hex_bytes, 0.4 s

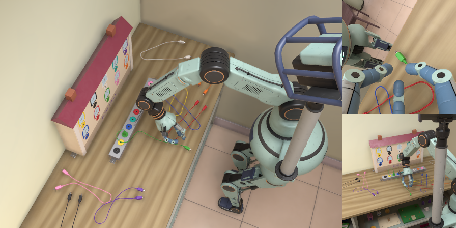R 104 1555 764, 57 76 -30, -71 65 28, 25, tips 0 -20 147, 18 10 147, -18 10 147. Base. Camera 2420, 4 87 49, 100 -4 0

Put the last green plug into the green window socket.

7EF8218BB86680D8F8D39800800800800800800800800800800800800
